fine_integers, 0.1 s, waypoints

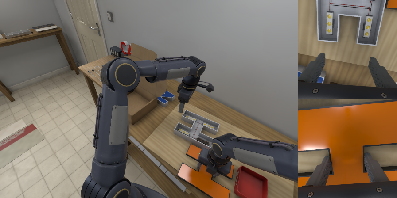R 361 -57 24, 0 0 -100, 0 -100 0, 58. L 547 147 163, 0 0 -100, -100 0 0, 77. Base. Camera 43 44 666, 61 39 -69, 53 -85 0
36064,-5714,2408,31412,0,11,5798,54693,14724,16271,-22197,22204,-37,7710,0,0,0

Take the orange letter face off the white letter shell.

36097,-5681,2257,31404,-3,-4,6950,54679,14747,16257,-22224,22160,-73,4704,-14,-15,1
